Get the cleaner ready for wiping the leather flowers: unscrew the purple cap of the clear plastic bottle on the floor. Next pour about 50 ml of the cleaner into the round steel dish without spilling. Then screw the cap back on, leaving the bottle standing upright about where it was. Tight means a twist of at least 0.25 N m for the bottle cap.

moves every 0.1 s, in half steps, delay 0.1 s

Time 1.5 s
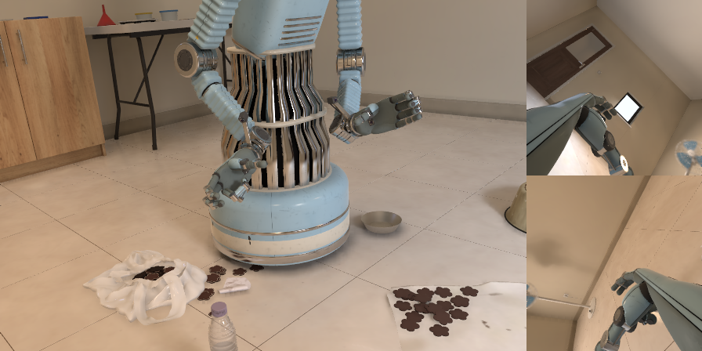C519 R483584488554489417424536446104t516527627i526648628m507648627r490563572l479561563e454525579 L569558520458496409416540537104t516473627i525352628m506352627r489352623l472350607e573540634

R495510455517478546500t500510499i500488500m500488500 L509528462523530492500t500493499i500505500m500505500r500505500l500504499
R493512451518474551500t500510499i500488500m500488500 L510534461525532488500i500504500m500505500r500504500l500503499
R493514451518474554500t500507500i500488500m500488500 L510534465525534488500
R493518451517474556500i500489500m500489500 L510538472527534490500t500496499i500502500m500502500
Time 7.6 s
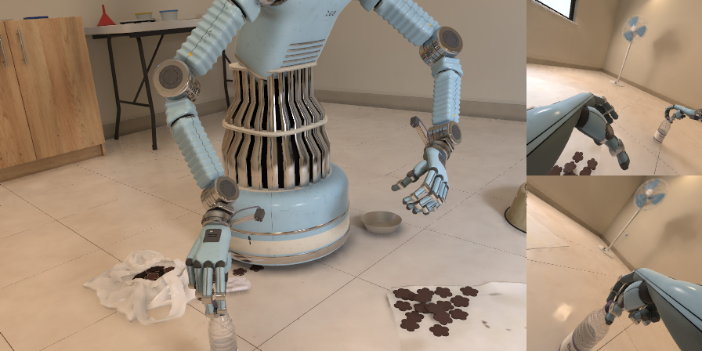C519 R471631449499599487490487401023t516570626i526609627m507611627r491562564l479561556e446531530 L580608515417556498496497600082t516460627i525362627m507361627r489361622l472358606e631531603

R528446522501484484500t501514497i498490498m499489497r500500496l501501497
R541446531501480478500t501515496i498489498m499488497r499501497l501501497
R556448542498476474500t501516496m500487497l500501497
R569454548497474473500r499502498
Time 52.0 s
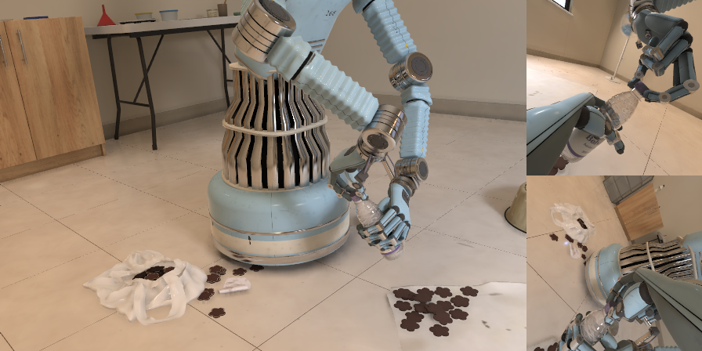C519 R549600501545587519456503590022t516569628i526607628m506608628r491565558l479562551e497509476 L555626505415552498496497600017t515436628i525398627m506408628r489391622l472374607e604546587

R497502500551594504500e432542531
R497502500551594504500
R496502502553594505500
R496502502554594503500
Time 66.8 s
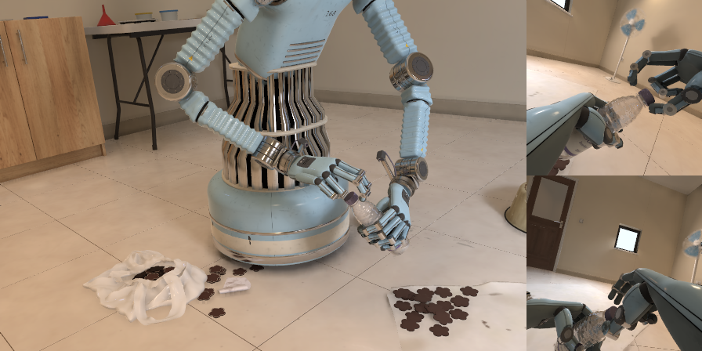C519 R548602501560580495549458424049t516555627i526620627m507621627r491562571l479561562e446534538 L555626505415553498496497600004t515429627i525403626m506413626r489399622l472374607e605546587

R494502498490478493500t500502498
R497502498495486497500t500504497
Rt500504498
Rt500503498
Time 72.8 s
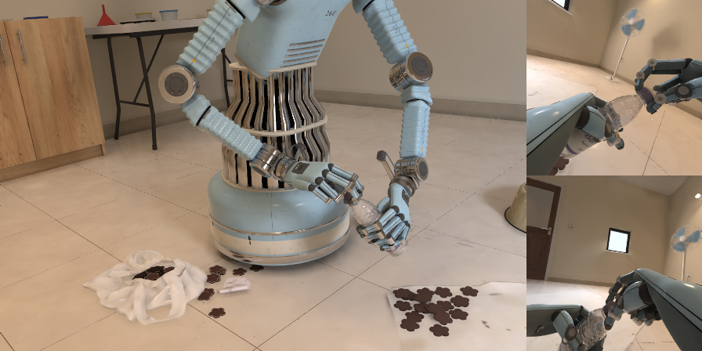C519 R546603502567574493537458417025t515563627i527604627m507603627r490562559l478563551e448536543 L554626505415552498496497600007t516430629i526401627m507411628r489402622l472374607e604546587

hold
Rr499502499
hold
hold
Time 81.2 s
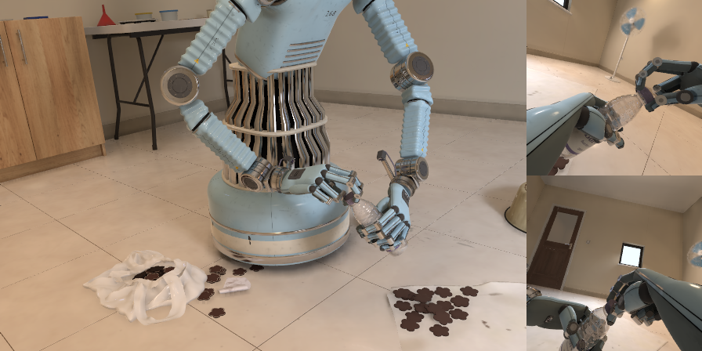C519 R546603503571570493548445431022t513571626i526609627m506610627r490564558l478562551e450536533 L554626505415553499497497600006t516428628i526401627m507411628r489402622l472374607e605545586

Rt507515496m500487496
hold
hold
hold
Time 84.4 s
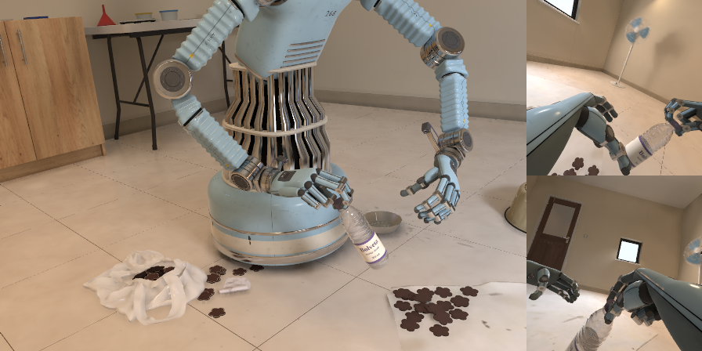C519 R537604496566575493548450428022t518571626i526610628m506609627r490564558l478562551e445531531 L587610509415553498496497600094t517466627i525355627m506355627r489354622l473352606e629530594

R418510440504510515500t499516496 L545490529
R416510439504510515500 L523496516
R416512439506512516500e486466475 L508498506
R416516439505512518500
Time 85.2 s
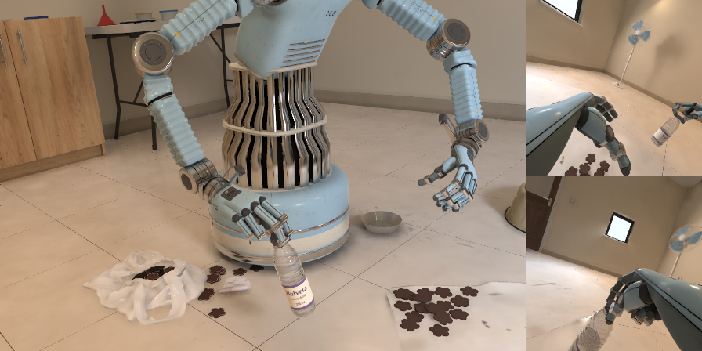C519 R497612468542590490545470416022t515571626i526610628m506610627r490564558l478562551e438516522 L598607515415553498496497600094t517466627i525355627m506355627r489354622l473352606e634526598

R424530442504518525500
R430538446503520527500e508510496
R435544450502522528500e513518499
R449546462502522528500
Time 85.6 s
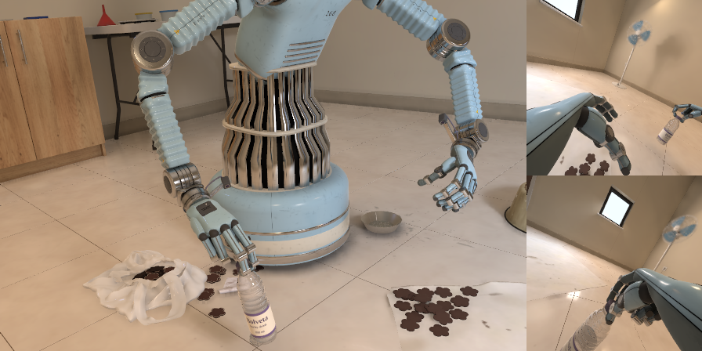C519 R479620455524597489538480409022t515571626i526610628m506610627r490564558l478562551e440518521 L597607515415553498496497600094t517466627i525355627m506355627r489354622l473352606e634526598

R463542472500520527500
R478542482501514520500
R485542490499508512500
R493534493498504506500
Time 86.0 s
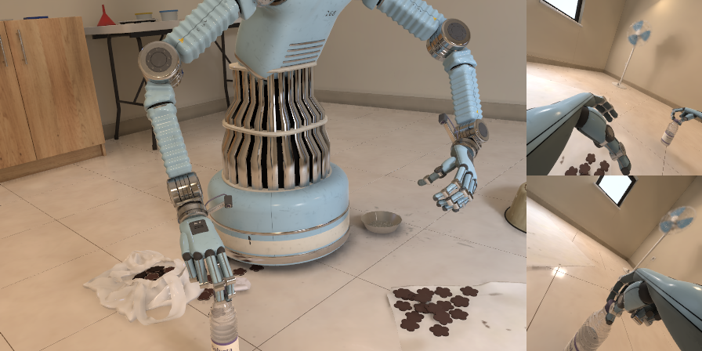C519 R471629449506599488529487405022t515571626i526609628m506610627r490564558l478562551e445526523 L598607515415553498496497600094t517466627i525355627m506355627r489354622l473352606e634526598

R498524496499502504500
R498516499
R497508500
R502504501
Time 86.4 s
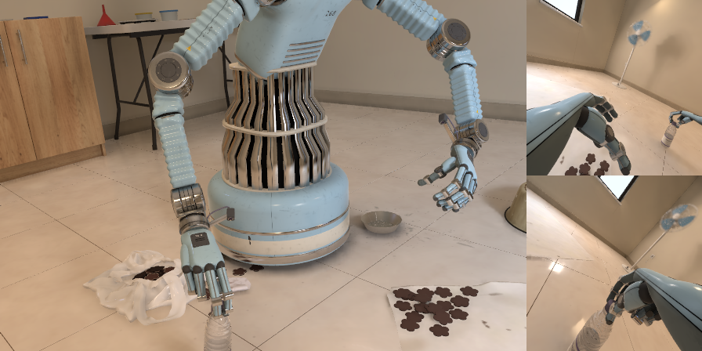C519 R470635448503599488528487405022t515571626i526609628m506610627r490564558l478562551e448529522 L598607515415553498496497600094t517466627i525355627m506355627r489354622l473352606e634526598

hold
hold
R500498500
hold
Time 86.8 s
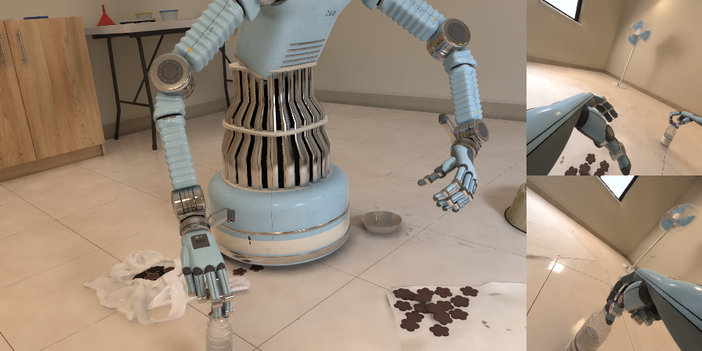C519 R470635448503599488528487405022t515571626i526609628m506610627r490564558l478562551e448530522 L597607515415553498496497600094t517466627i525355627m506355627r489354622l473352606e634526598

hold
hold
hold
hold
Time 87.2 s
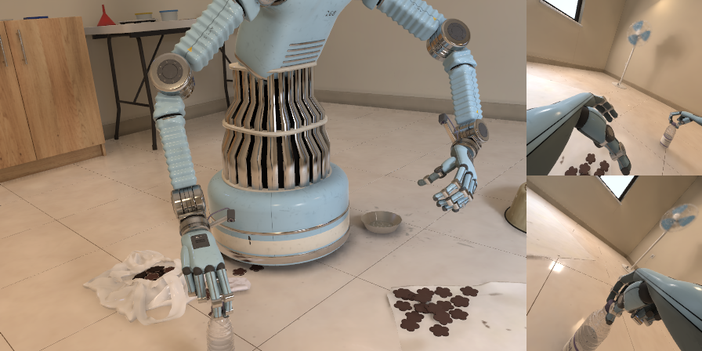C519 R470635448503599488528487405022t515571626i526609628m506610627r490564558l478562551e448529522 L597607515415553498496497600094t517466627i525355627m506355627r489354622l473352606e634526598

hold
hold
hold
hold
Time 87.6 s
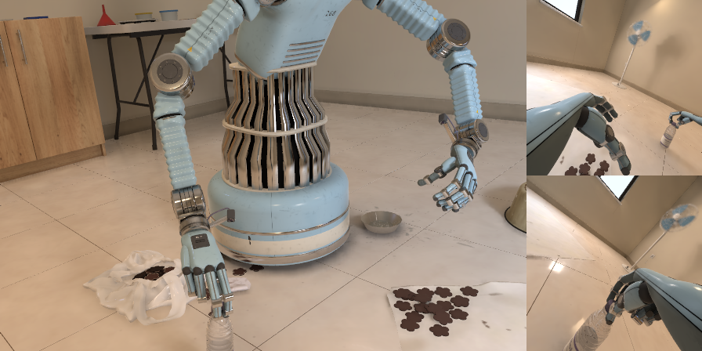C519 R470635448503599488528487405022t515571626i526609628m506610627r490564558l478562551e448529522 L597607515415553498496497600094t517466627i525355627m506355627r489354622l473352606e634526598

hold
hold
hold
hold
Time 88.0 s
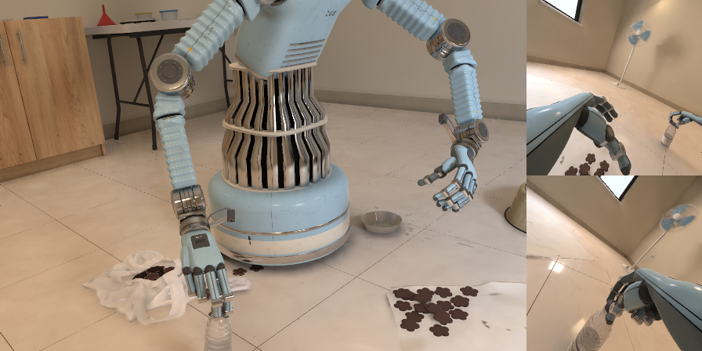C519 R470635448503599488528487405022t515571626i526609628m506610627r490564558l478562551e448529522 L597607515415553498496497600094t517466627i525355627m506355627r489354622l473352606e634526598

hold
hold
hold
hold
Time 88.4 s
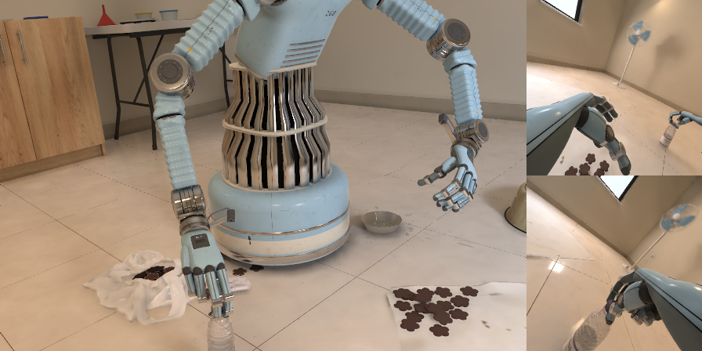C519 R470635448503599488528487405022t515571626i526609628m506610627r490564558l478562551e448529522 L597607515415553498496497600094t517466627i525355627m506355627r489354622l473352606e634526598

hold
hold
R499496502498500496500
R497492500497500493500
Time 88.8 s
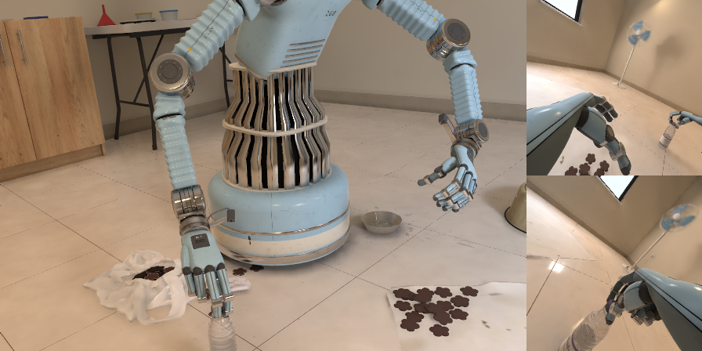C519 R470635448504599487528487405022t515571626i526609628m506610627r490564558l478562551e448529522 L597607515415553498496497600094t517466627i525355627m506355627r489354622l473352606e634526598

R497494500496500488500
R496498502494500484500
R496502502493500485500
R499504502495500489500
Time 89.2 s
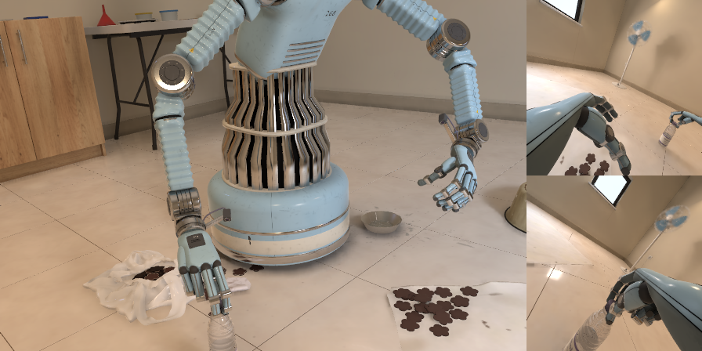C519 R470634448513598484526481405022t515571626i526609628m506610627r490564558l478562551e450531521 L597607515415553498496497600094t517466627i525355627m506355627r489354622l473352606e634526598

R500504500499500494500
R498502499
R500502500
hold
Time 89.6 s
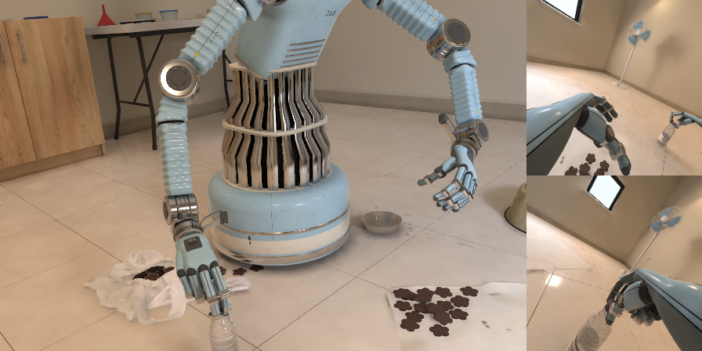C519 R470635448517597483525479406022t515571626i526609628m506610627r490564558l478562551e452533521 L598607515415553498496497600094t517466627i525355627m506355627r489354622l473352606e634526598

hold
hold
hold
hold
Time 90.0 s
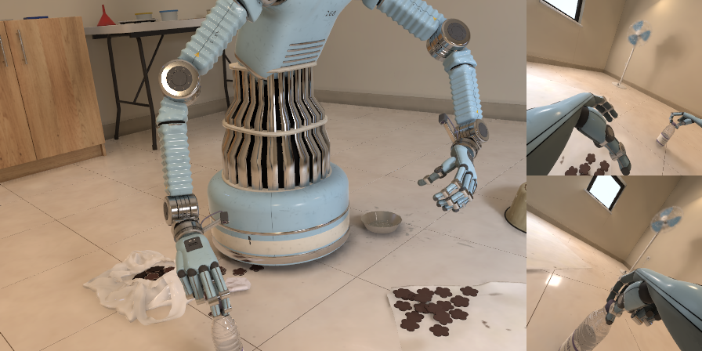C519 R470635448517597483525479406022t515571626i526609628m506610627r490564558l478562551e452533521 L598607515415553498496497600094t517466627i525355627m506355627r489354622l473352606e634526598

hold
hold
hold
hold
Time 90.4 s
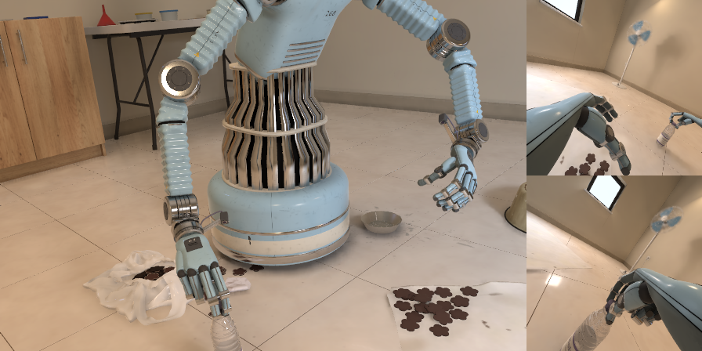C519 R470635448517597483525479406022t515571626i526609628m506610627r490564558l478562551e452533521 L598607515415553498496497600094t517466627i525355627m506355627r489354622l473352606e634526598

hold
hold
hold
Rt502510498i499491498m500491498
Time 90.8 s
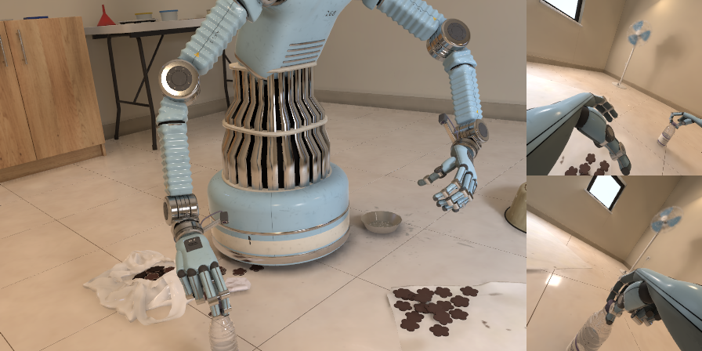C519 R470635448517597483525479406022t515571626i526609628m506610627r490564558l478562551e452533521 L597607515415553498496497600094t517466627i525355627m506355627r489354622l473352606e634526598

Rt500502500i500498500m500498500
Rt500499499i500502500m500501500
Rt500497500i500504500m500504500
Rt500494500i500507500m500506500r500500501l500500501
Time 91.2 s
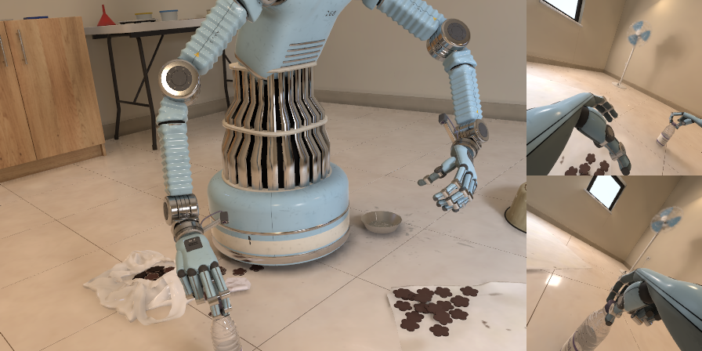C519 R470635448517597483525479406026t515569626i526611628m506611628r490564558l478562551e452533521 L598607515415553498496497600094t517466627i525355627m506355627r489354622l473352606e634526598

Rt500484501i500516499m500516499r500500504l501498504
Ri500512499m501512499r500499505l502497505
Rt501491500m501507499r500499509l501500505
Rt501497500i499500500r500500506l501500504
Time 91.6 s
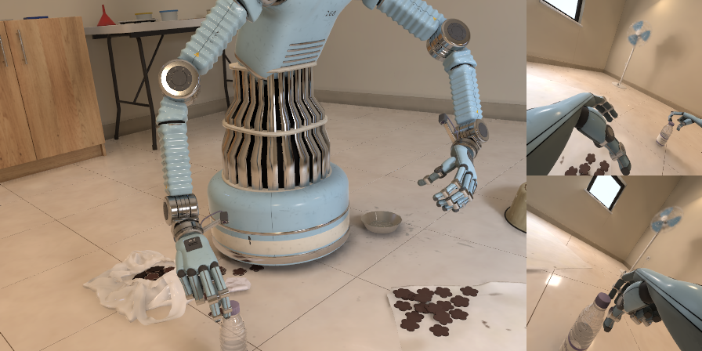C519 R470635448517597483525479406054t515555628i526625627m506625627r491563562l479560556e452533521 L597607515415553498496497600094t517466627i525355627m506355627r489354622l473352606e634526598

Ri500499500r500501505
R500496500t500498500i500499500r500500503l501500502
R499486502r500500503l501500502
R497470500498500499500l501500502
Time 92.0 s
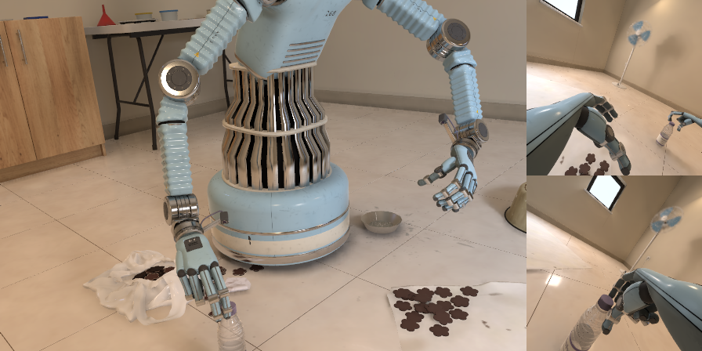C519 R470634448517597483525479406054t516554628i526625627m507625627r491563569l479560560e451531521 L598607515415553498496497600094t517466627i525355627m506355627r489354622l473352606e634526598

R500450503492500497500r499500502l501500502
R499436509486500495500l501500502
R496424517477500494500
R494420523471500492500e465470529
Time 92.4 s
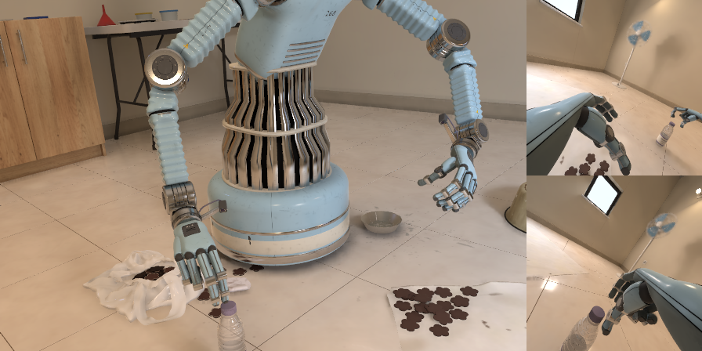C519 R470622449519595475525471408055t516554628i526625627m507625627r490563571l479560562e441523526 L597607515415552498496497600094t517466627i525355627m506355627r489354622l473352606e634526598

R493426527468500490500
R493438527470498491500
R493456527479498492500
R495472521485500494500
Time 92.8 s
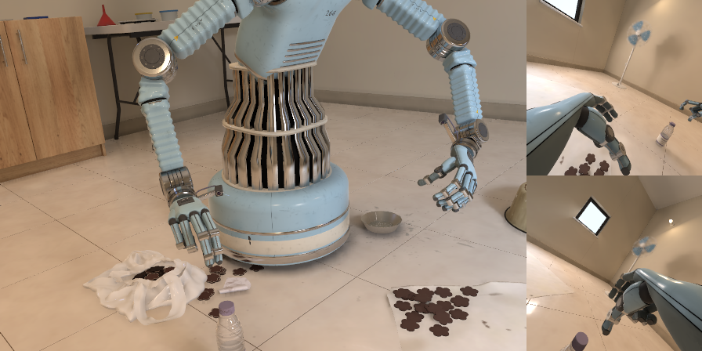C519 R468608453523587457523452415055t516554628i526625627m507625627r490563572l479560563e437520531 L597607515415552498496497600094t517466627i525355627m506355627r489354622l473352606e634526598

hold
R500498503
hold
hold
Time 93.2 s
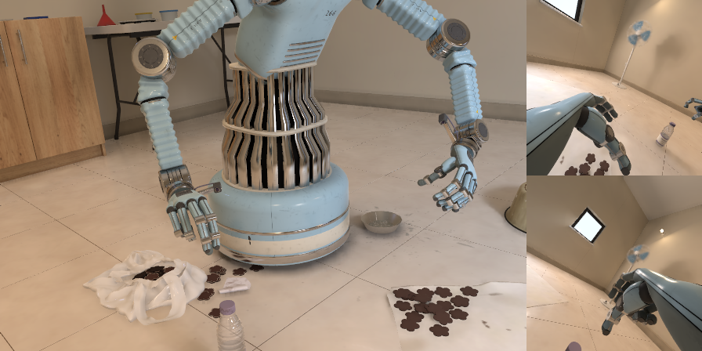C519 R468604456525584451522446418055t516554628i526625627m507625627r490563572l479560563e436520534 L597607515415553498496497600094t517466627i525355627m506355627r489354622l473352606e634526598

hold
hold
hold
hold
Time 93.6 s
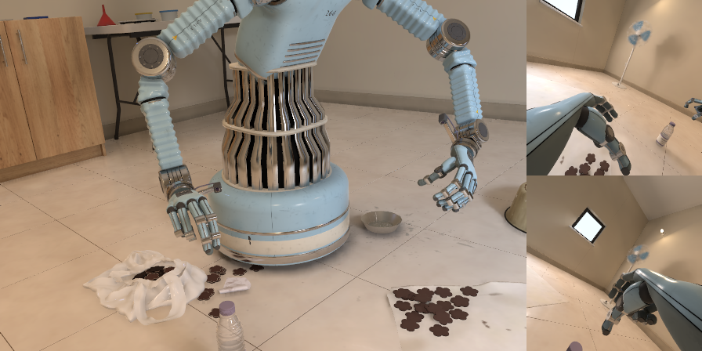C519 R468604456525584451522446418055t516554628i526625627m507625627r490563572l479560563e436520534 L598607515415553498496497600094t517466627i525355627m506355627r489354622l473352606e634526598

hold
hold
hold
hold
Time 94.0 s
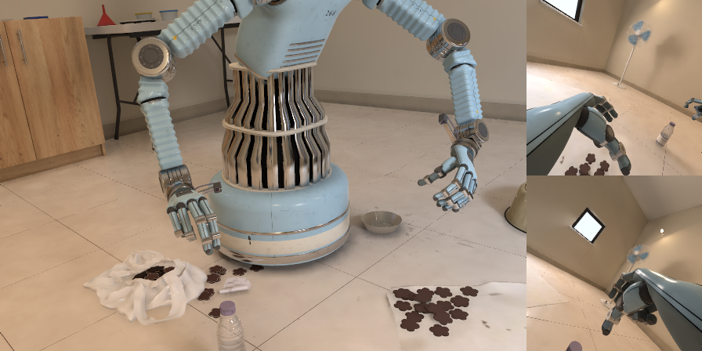C519 R468604456525584451522446418055t516554628i526625627m507625627r490563572l479560563e437520534 L598607515415553498496497600094t517466627i525355627m506355627r489354622l473352606e634526598

hold
hold
hold
hold
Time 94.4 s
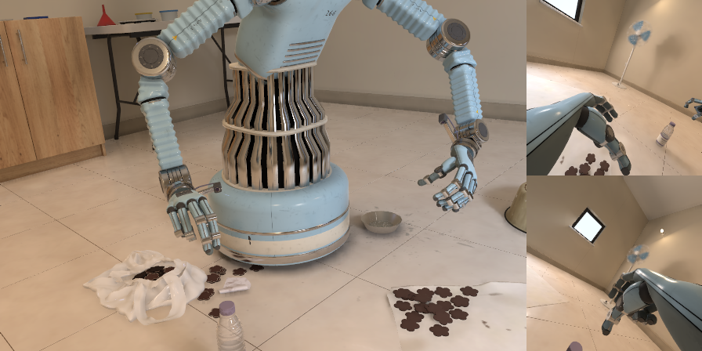C519 R468604456525584451522446418055t516554628i526625627m507625627r490563572l479560563e437520534 L598607515415553498496497600094t517466627i525355627m506355627r489354622l473352606e634526598

hold
hold
hold
hold
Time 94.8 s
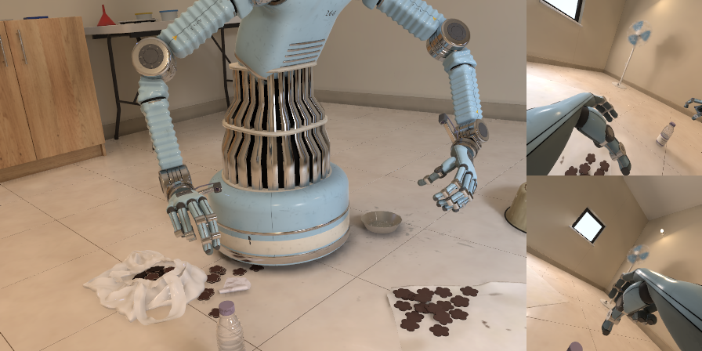C519 R468604456525584451522446418055t516554628i526625627m507625627r490563572l479560563e437520534 L598607515415553498496497600094t517466627i525355627m506355627r489354622l473352606e634526598

hold
hold
hold
hold
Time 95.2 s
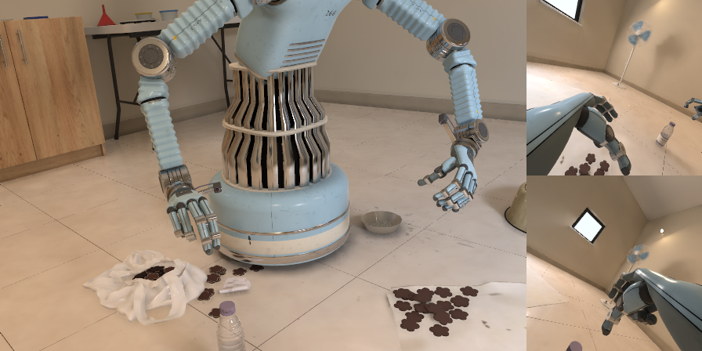C519 R468604456525584451522446418055t516554628i526625627m507625627r490563572l479560563e436520534 L598607515415553498496497600094t517466627i525355627m506355627r489354622l473352606e634526598

hold
hold
hold
hold
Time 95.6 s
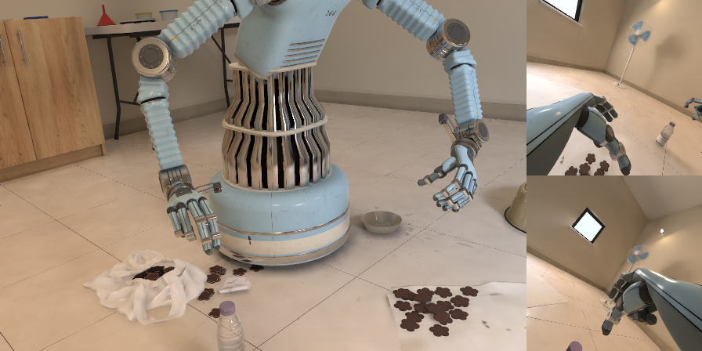C519 R468604456525584451522446418055t516554628i526625627m507625627r490563572l479560563e436520534 L598607515415553498496497600094t517466627i525355627m506355627r489354622l473352606e634526598

hold
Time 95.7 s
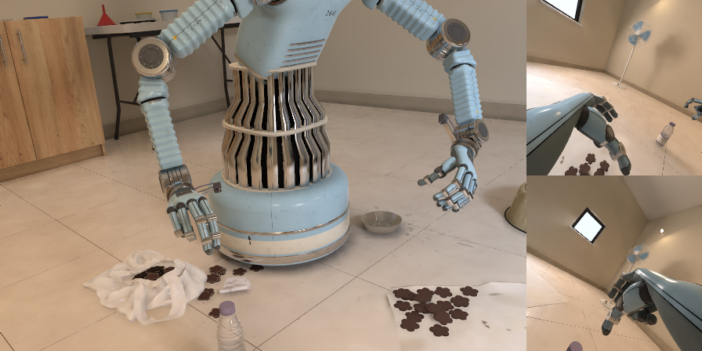C519 R468604456525584451522446418055t516554628i526625627m507625627r490563572l479560563e437520534 L598607515415553498496497600094t517466627i525355627m506355627r489354622l473352606e634526598

hold
hold
hold
hold
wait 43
done
